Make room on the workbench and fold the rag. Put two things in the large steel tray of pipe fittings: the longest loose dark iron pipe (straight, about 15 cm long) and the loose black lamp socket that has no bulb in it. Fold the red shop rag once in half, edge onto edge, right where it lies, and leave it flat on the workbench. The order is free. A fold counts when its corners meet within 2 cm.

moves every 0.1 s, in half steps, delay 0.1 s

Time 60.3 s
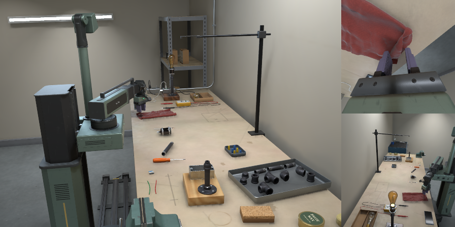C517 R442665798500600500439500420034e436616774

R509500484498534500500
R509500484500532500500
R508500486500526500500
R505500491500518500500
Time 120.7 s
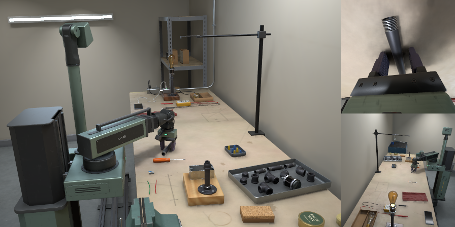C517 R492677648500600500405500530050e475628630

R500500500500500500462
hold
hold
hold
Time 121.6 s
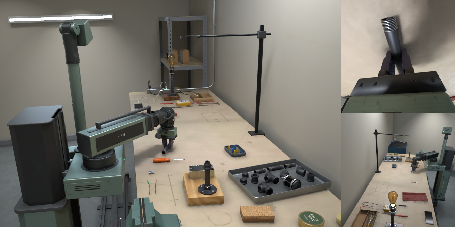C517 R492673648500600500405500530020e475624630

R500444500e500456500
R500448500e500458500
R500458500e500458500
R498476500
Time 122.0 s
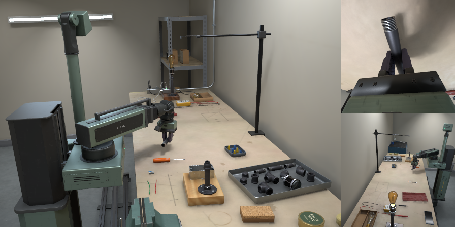C517 R492663649500600500405500530020e476614630

hold
R500502500
hold
hold
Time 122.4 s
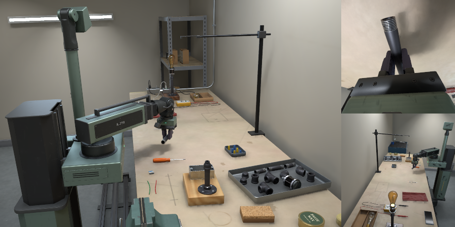C517 R492660649500600500405500530020e475611630

R525500483
R551500465500498500500
R571500451500496500500
R581500443500494498500
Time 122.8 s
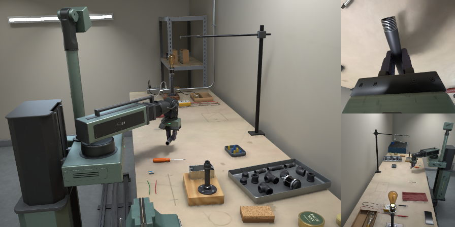C517 R499660643499600500404499529020e480611627

R588500438500492498500
R590500437500492500500
R590500437498494500500
R590500437498494498500
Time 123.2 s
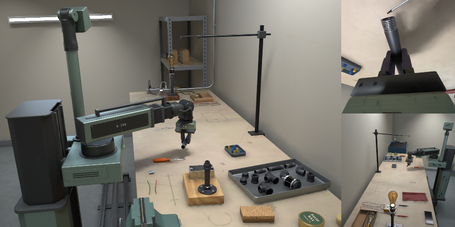C517 R519660630499600501403499524020e496611617

R590500437500492498500
R592500437500492498500
R590500437498494498500
R590500437498494498500
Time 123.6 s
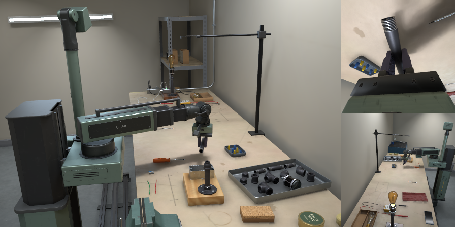C517 R539660616500600501402500518020e514611607

R590500437500492500500
R592500437500492500500
R592500437498492498500
R590500437498492498500
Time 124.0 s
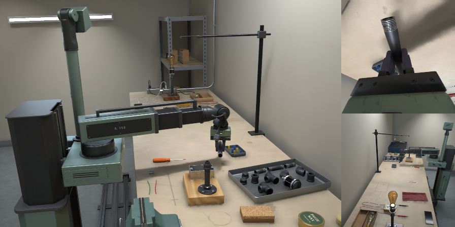C517 R559660603499600501401499513020e533611597

R590500437500492500500
R590500437500494500500
R590500437500494498500
R591500439500492498500
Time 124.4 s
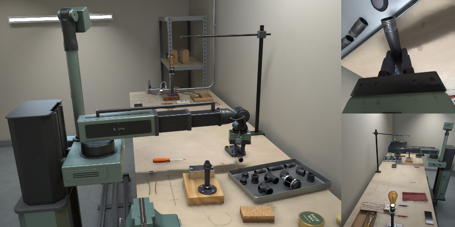C517 R579660589499600500400499507020e552611586

R591500439500492498500
R590500437498494500500
R590500437498494500500
R591500439500492498500
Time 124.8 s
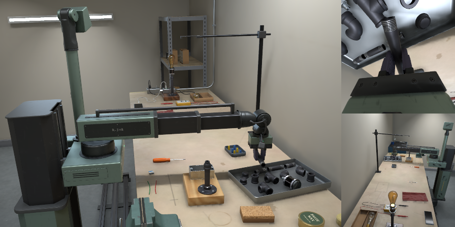C517 R599660575499600500400499502020e572611575

R588500438500492498500
R589500440500492500500
R587500440500494500500
R581500443500494498500
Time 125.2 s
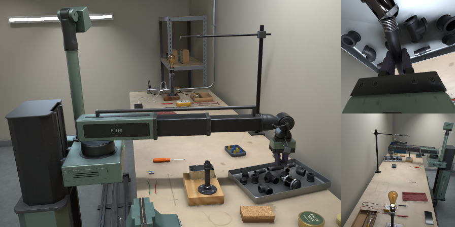C517 R619660562499600500400499496020e592611563

R567500454500494498500
R553500464500496500500
R527500481
R508500497
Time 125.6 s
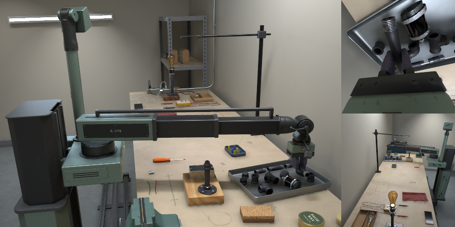C517 R633660552500600500400500492020e607611554

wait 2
R500500500
hold
R500500502
R503500508
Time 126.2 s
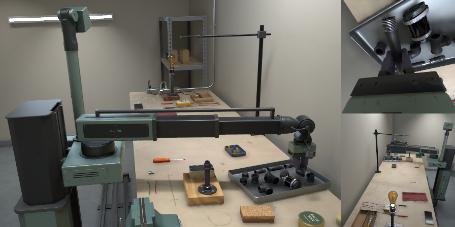C517 R633660552500600500400500492020e608611554

R505500507
R503500504
hold
hold
hold
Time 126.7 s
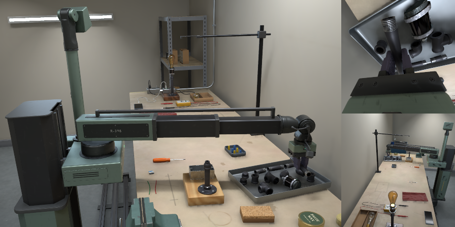C517 R634660553500600500400500492020e609611555

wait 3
R500504500
R500516500e500518502
R500534500e500532502
R500548500e500542502
R500552500e500544502
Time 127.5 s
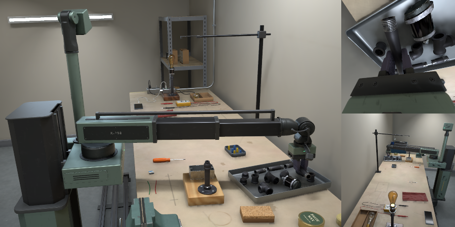C517 R634664553500600500400500492020e609615555

R500552500e500544500
R500546500e500542500
R500532500e500534500
hold
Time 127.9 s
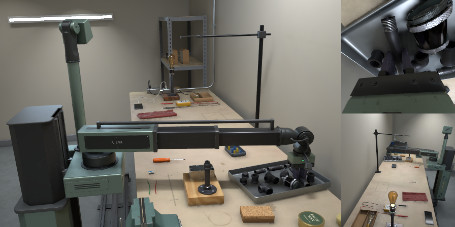C517 R634674553500600500400500492020e609625555

hold
hold
hold
hold
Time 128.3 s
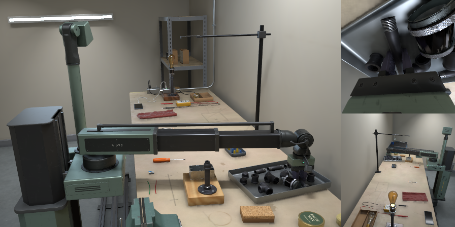C517 R634675553500600500400500492020e609627555

R500500500500500500510
R500500500500500500509
hold
hold
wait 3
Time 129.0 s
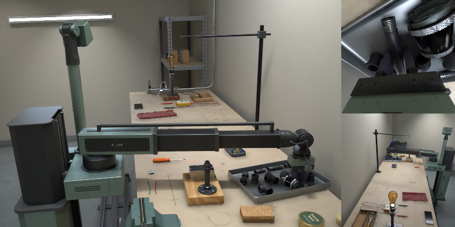C517 R634675553500600500400500492029e609627555

hold
R500498500
R500490500e498490502
R500476500e498476502
R500460500e498464502
R500448500e498456500
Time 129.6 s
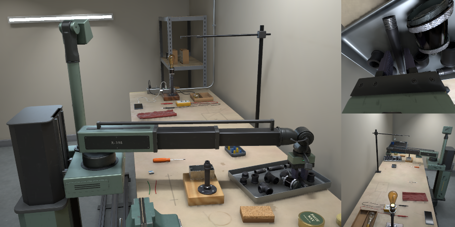C517 R634672553500600500400500492029e609624555

R500442500e498456500
R500442500e498458500
R500442500e498458500
R500444500e498458500
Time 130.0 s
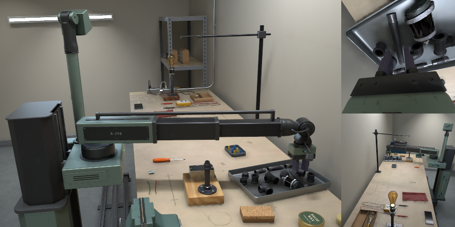C517 R634662553500600500400500492029e609614555

R500446500e498458500
R500444500e498458500
R500446500e498458500
R500454500e498458500
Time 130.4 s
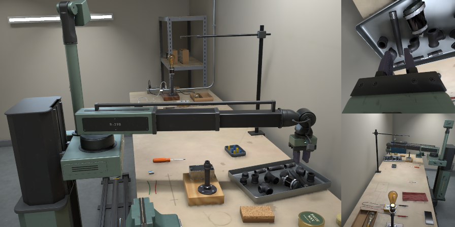C517 R634652553500600500400500492029e609604555

R500468500e498468500
hold
hold
R500502500500500500540
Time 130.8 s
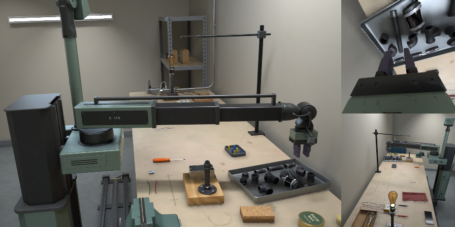C517 R634646553500600500400500492029e609597555

R498500500500500500540
R500500500500500500540
R500500500500500500540
R500500500500500500540
R500500500500500500540
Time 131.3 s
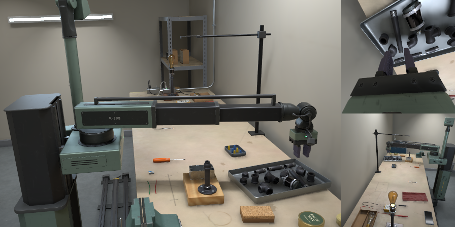C517 R634646553500600500400500492029e609598555

R500500500500500500540
R500500500500500500540
R500500500500500500540
R500500500500500500534
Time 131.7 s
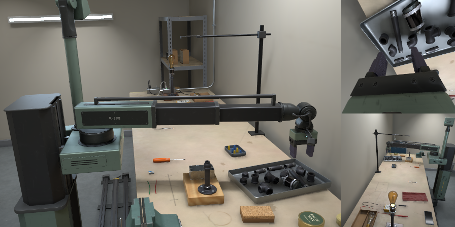C517 R634646553500600500400500492074e609598555

hold
hold
hold
hold
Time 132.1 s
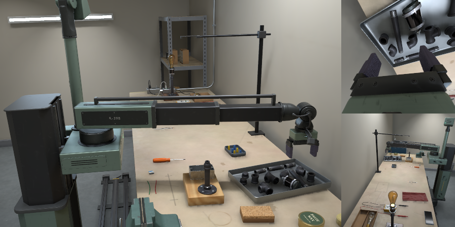C517 R634646553500600500400500492094e609598555

hold
hold
hold
hold
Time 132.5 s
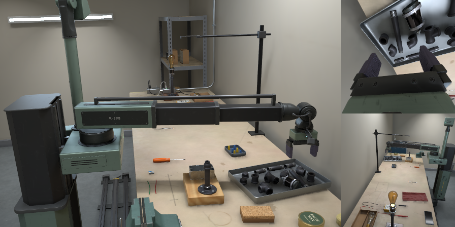C517 R634646553500600500400500492094e609598555

hold
hold
hold
hold
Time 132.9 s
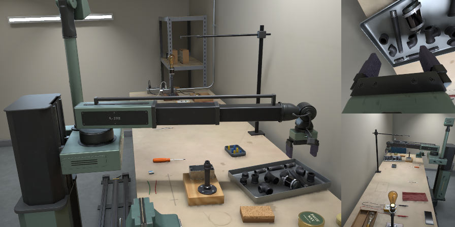C517 R634646553500600500400500492094e609598555

done
